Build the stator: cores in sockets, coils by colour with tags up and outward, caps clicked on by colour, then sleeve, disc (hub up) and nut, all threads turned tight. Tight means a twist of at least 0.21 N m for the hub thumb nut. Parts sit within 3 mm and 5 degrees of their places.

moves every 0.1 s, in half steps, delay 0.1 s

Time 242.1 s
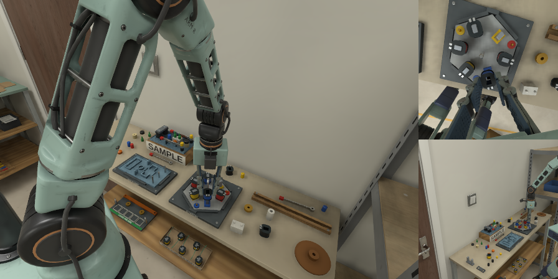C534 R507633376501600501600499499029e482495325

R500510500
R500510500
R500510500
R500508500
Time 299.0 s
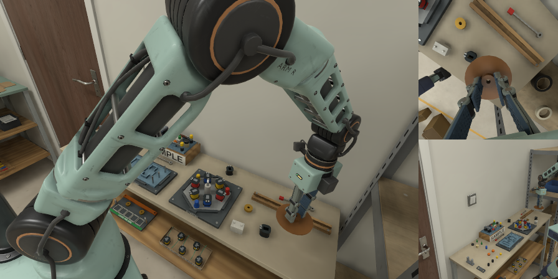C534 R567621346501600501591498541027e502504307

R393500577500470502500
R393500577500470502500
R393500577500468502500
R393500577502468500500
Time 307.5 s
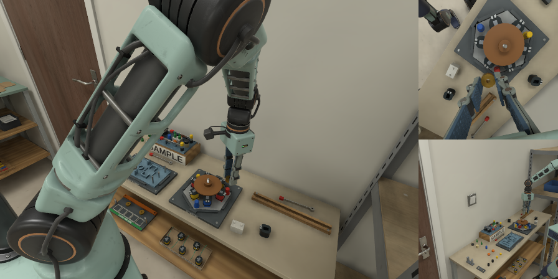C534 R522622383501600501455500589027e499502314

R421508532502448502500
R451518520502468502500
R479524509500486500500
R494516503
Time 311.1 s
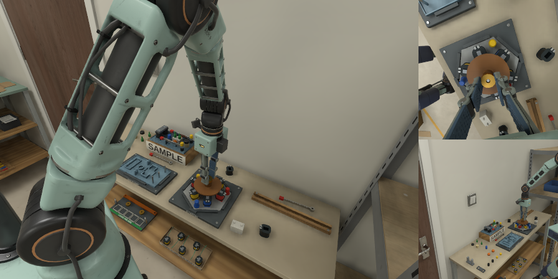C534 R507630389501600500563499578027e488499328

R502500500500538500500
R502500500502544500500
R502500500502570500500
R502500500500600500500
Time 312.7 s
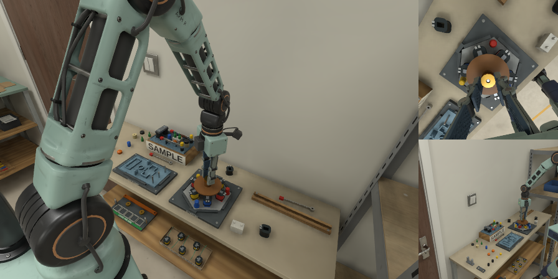C534 R507630389500600501542500409027e475496337

R502500498500614500500
R504500499500616500500
R504500499500616498500e484500512
R502500498500616498500
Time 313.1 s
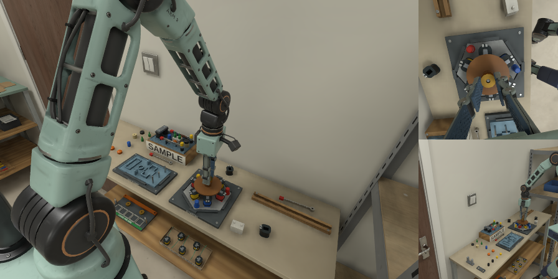C534 R507630389500600501453501412027e471496340

R502500498500616500500
R502500498500616500500
R502498498500618498500
R502498498500616498500
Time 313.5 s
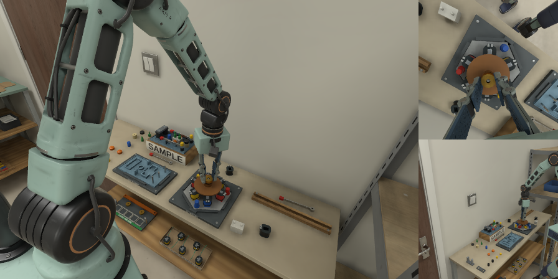C534 R507631389500600501405500469027e467497343

R502498498500616500500
R503498496500614500500
R503498496500596498500e462510529
R503500496498576500500e446518541
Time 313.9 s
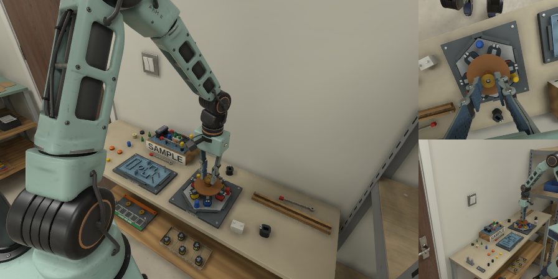C534 R507631389500600501420499560027e462497347

R503500496498568500500
R503498496498552498500
R502498498498526498500
hold
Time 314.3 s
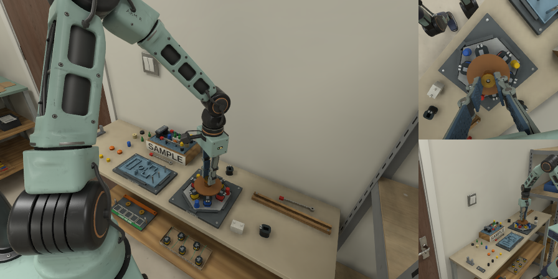C534 R507631389500600501453499588027e449503357

hold
R500500500500500500500
hold
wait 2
R500500500500500500513
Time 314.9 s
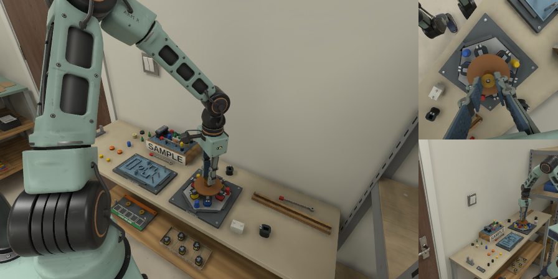C534 R507631389500600501454499589027e447504359

hold
hold
hold
R500500498500498500500
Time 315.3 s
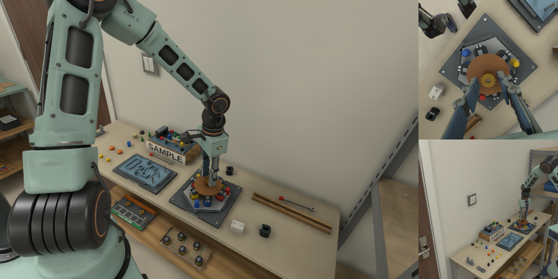C534 R507631389500600501454499589040e447504359

R500500498498464500500e496502501
R502498498498416500500
R502498500500390500500
R502500498500386500500
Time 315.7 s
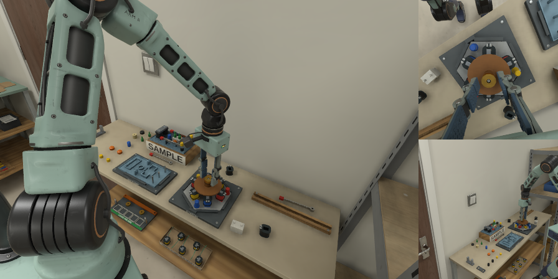C534 R507631389500600500423500563040e448503358

R500500500500384500500
R498500502500382500500
R500500500500382500500
R500500500500382500500
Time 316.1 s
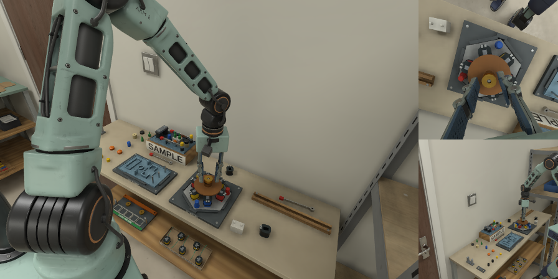C534 R507631389500600500402501481040e455500352

R500500500500384500500
R500500500498384502500
R500500500498384502500
R500500500500384500500
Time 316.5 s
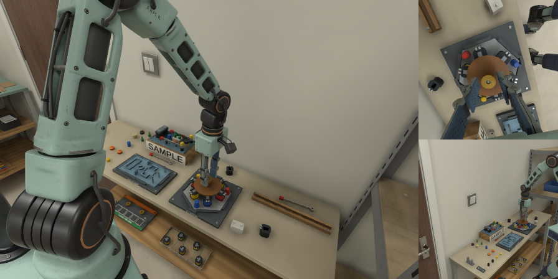C534 R508631389501600500452500412040e461498348

R500500500500384500500
R500500500500382502500
R500500500500384502500
R500500500500384500500
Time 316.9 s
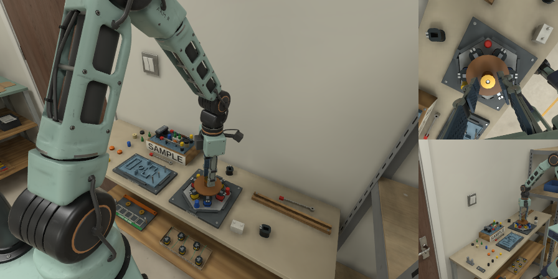C534 R508631389501600500537500407040e466497344

R498500500500384500500
R498500500500382500500
R500500500500382500500
R500500500498384500500
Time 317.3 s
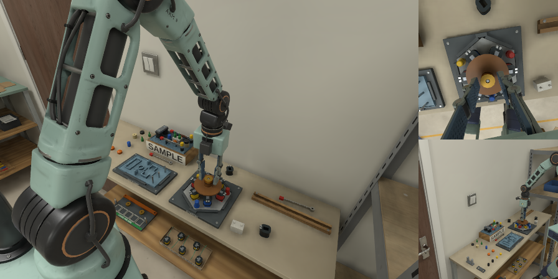C534 R508630388501600501591499459040e471496340

R500500500498384502500
R500500500500384502500
R500500500500382500500
R500500500500384500500
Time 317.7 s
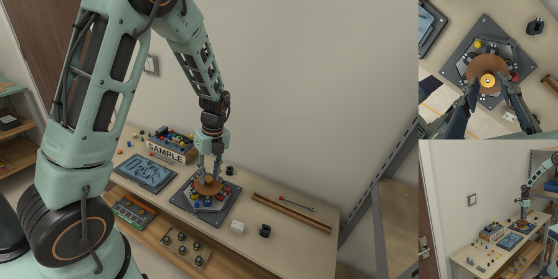C534 R508630389501600501590499544040e476497337

R500502502500384500500e517502490
R500502500500384500500
R498500500500384500500
R500498500500384500500
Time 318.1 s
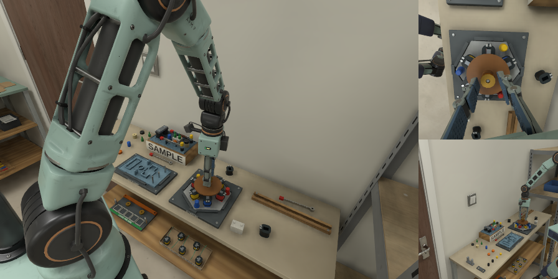C534 R508631389501600501513499599040e480497334

R500500500500382500500
R500500500500384500475
R500500500500420500500
R500500500500466500500
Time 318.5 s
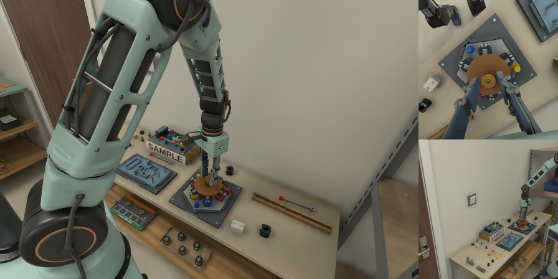C534 R508630389501600501434500575032e486498330

hold
hold
R500500500500500500500
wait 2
R500502500500548500500
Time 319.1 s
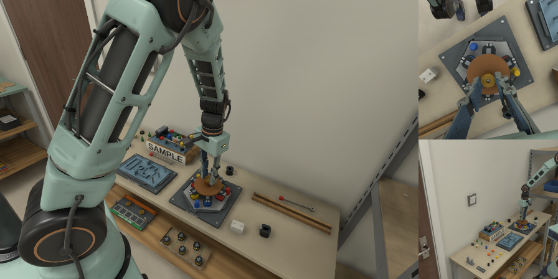C534 R508630389501600501428500570029e487499329

R500502500500598500500
R500502500500618500500
R500502500500618500500
R500502500500618500500
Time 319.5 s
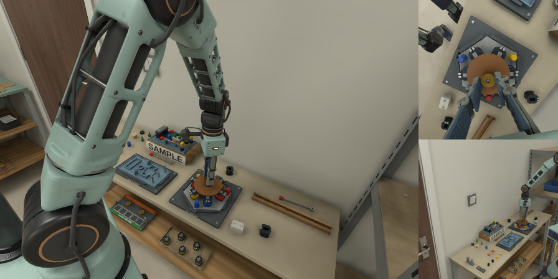C534 R508630389501600501489499599029e483498332

R500502500500616500500
R500500500500618500500
R500500500500618500500
R500500500500616500500
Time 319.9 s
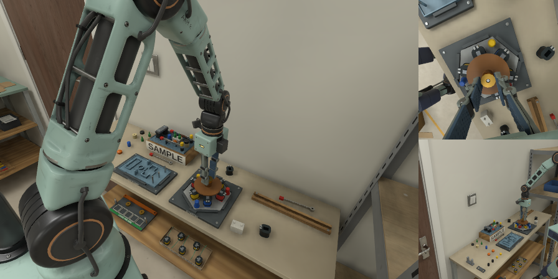C534 R508630388501600501561499579029e478497335

R500500500500616500500
R502500500500618500500
R502500500500616498500
R502500500500616498500
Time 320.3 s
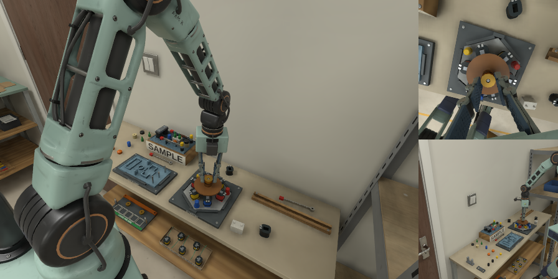C534 R507631388500600500600500492029e474497338

R502500500500618498500
R502500500500616498500e473502521
R504500501500610498500
R504500501500584498500
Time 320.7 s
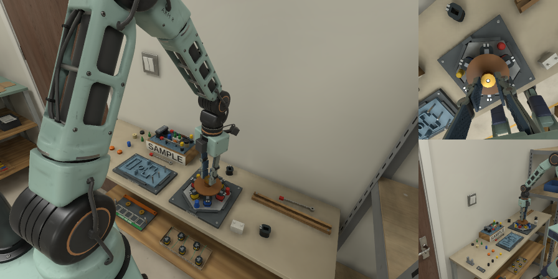C534 R507631389500600500558500419029e469497342

R504500499500556498500
R504500499500542500500
R504500499500540500500
R504500499500538498500
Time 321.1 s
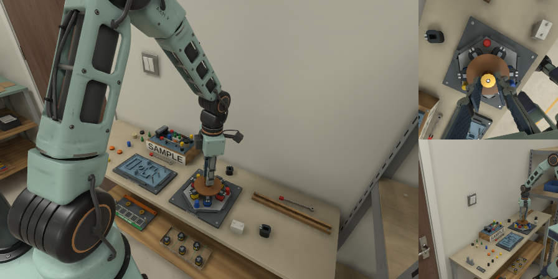C534 R507631389500600500519500402029e466497344

R504500499500544498500
R502500498500570500500
R500500498500600500500
R500500498498614498500
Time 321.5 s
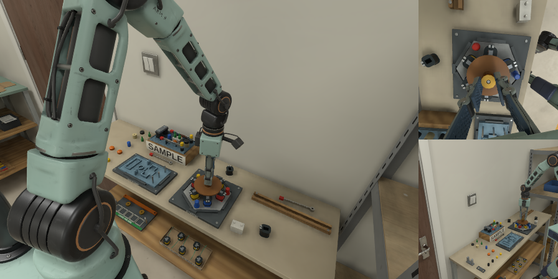C534 R508631389500600501483501401027e464497346

R500500500500610500500
R500500500500584500500
R502500500500554498500
R502500500500540498500
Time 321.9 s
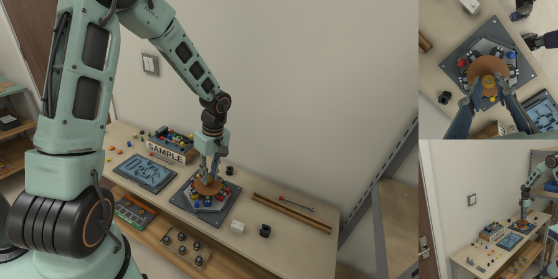C534 R507631388500600501417500444027e460498349

R502500500500540500500
R502500502500540500500
R502500502500544498500
R502500500500570498500
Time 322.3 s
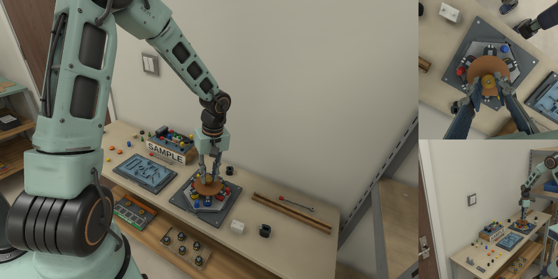C534 R507631388500600501404500472027e457499351

R502500500500594500500
R504500503500582498500
R504500503500556498500
R504500501500542498500e484508514
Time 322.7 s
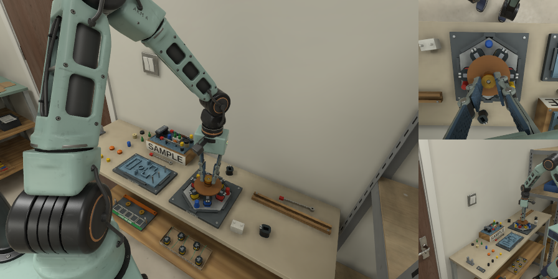C534 R507631388500600500403500524027e453501354

R504500501500538498500
R506498501500538498500
R506498501500544498500
R506500501500570498500
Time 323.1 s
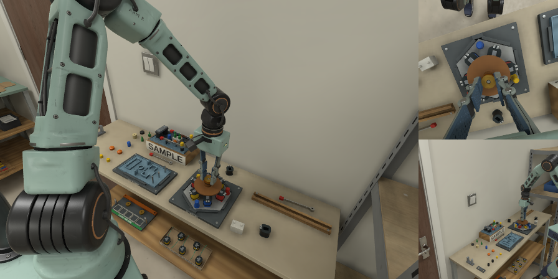C534 R507631388500600501417499556027e450502356

R506500501500592498500e450532540
R506498501500564498500e453532538
R506498501500524498500
hold
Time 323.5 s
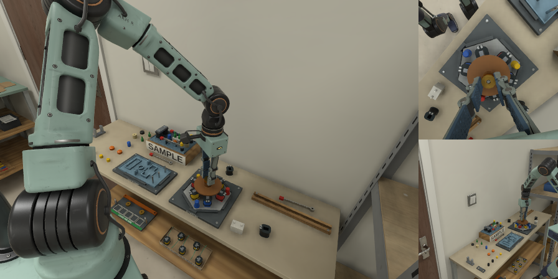C534 R507631389499600501453499588027e443507362

hold
R500500500500500500500
hold
hold
hold
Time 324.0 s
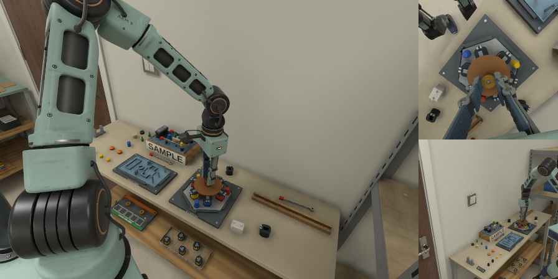C534 R507631389499600501454499589027e442507363

R502500500500498500513
hold
hold
hold
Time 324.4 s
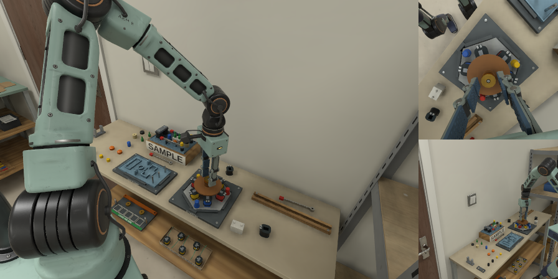C534 R507631389499600501454499589040e443507363

R500500498500482498500e492504503
R502500498500436498500e498498498
R504500501498400498500
R504500501498386500500e540474469
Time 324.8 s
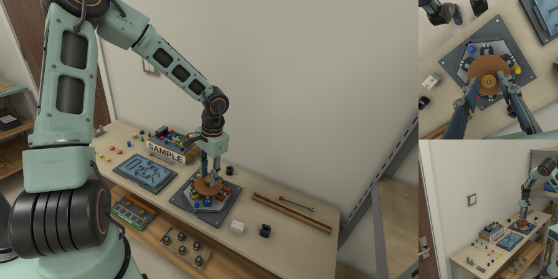C534 R507631389500600501436499577040e442507363

R500500500500384502500
R500498500500384500500
R500498500500384500500
R500500500500384502500
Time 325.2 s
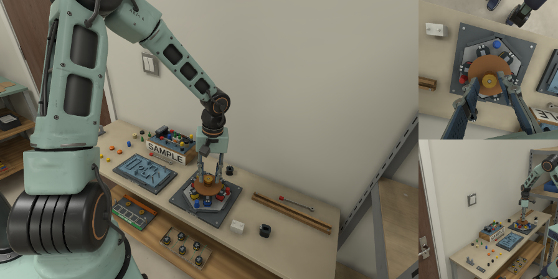C534 R507631389501600500401501490040e451502356

R502500500500382502500
R500500500500382500500
R498500500500384500500
R498500500500384500500
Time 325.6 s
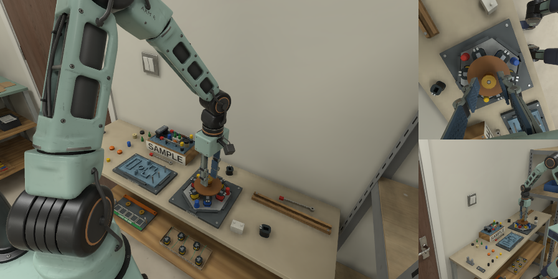C534 R508631389501600500445501417040e458499351

R500500500500384500500
R500500500500382500500
R500500500498384502500
R500500500498386502500
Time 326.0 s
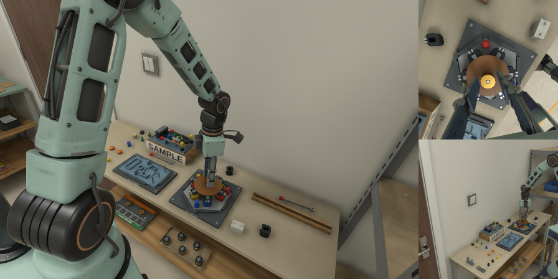C534 R508631388501600501529500404040e463497346

R500500500500382500500e518498486
R500500500500382500500
R498500500500384500500
R500500500500384500500
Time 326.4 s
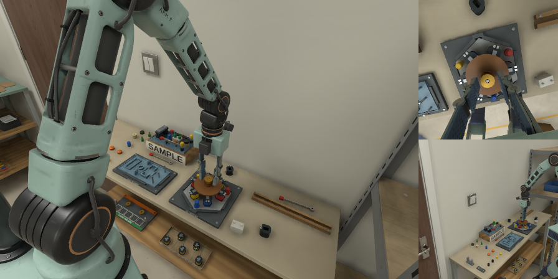C534 R508631388501600500587499451040e468497343

R500500500500384500500
R500500500500384502500
R500500500498382502500
R500502500500382500500
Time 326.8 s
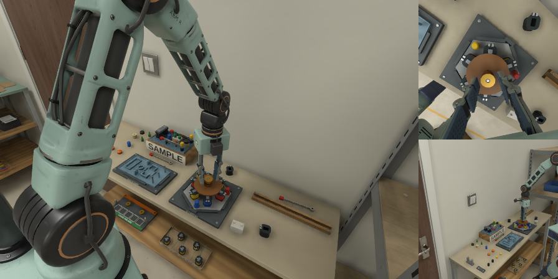C534 R508631388500600501589499546040e473496339

R500502500500382500500
R500500500500384500500
R500500502500384500500e516502488
R500500500500382500500
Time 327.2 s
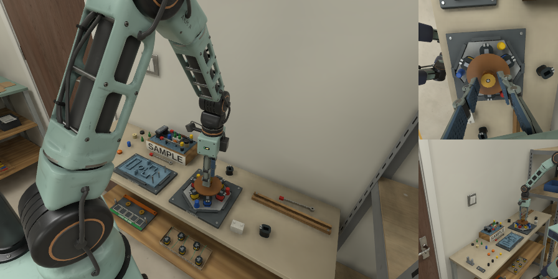C534 R508631389501600501532499595040e478497336

R500500500500382500500
R500500500500384500500
R500500500500402500475
R500500500500446500500
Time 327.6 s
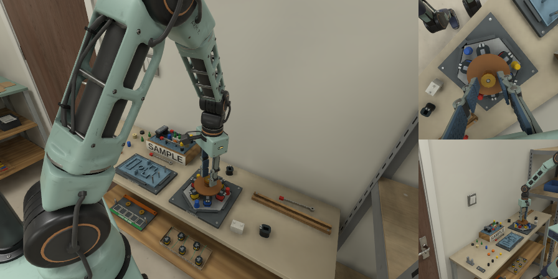C534 R508631389501600501439500579040e482498333

hold
hold
hold
hold
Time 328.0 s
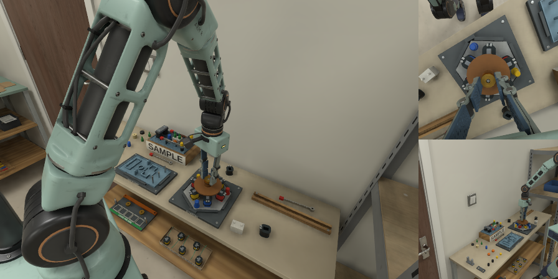C534 R508631389501600501428500570029e484498331

hold
hold
R500500498500550500500
R500500498500598500500
R500500498500616500500
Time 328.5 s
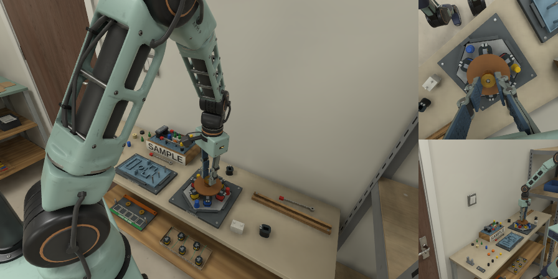C534 R508631389501600501448500585029e483498332

R500500498500616500500
R500500498500616500500
R500500500500616500500
R500500500500618500500
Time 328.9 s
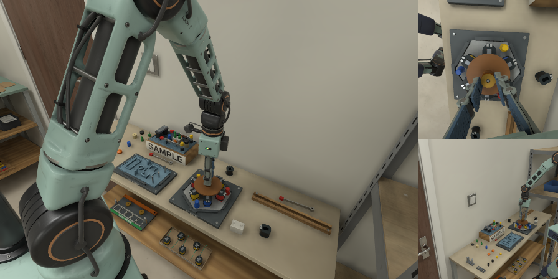C534 R508631389500600501532499595029e478497335

R500500500500618500500e473498521
R500500500500616500500
R502500500500616498500
R502500500500616498500
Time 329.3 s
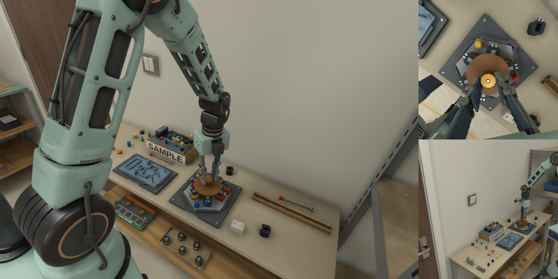C534 R507631389500600501593499536029e473497339

R502500500500618498500
R502500500500618498500
R502500500500616498500
R502500500500616498500
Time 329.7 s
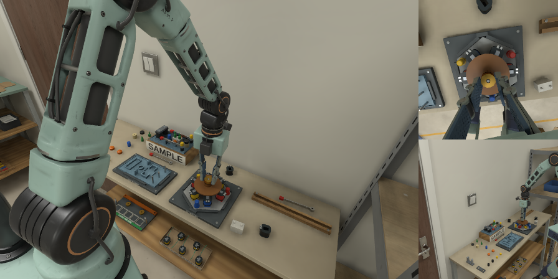C534 R507631389500600501587500450029e468497343

R504500499500616498500
R504500499500618498500
R504500499500616498500
R504500499500618498500
